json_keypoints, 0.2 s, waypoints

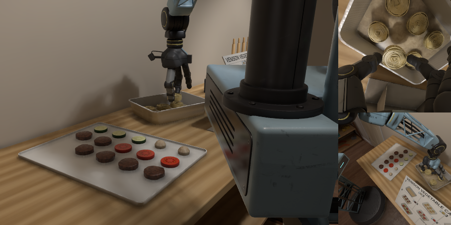R 835 259 100, 4 -2 -100, 95 -32 4, 52, tips 0 -39 176, 30 112 167, 0 37 178, -30 112 167. Camera -340 304 398, 95 -2 -31, -2 -100 2
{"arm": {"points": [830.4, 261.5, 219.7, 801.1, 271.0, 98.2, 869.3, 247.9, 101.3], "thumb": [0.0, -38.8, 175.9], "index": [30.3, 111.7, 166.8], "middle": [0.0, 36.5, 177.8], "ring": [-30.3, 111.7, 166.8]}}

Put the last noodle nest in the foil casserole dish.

{"arm": {"points": [842.4, 256.3, 216.2, 821.1, 263.7, 94.9, 875.8, 246.8, 97.8], "thumb": [0.0, -36.6, 175.7], "index": [30.3, 111.6, 166.9], "middle": [0.0, 33.8, 177.8], "ring": [-30.3, 111.7, 166.7]}}
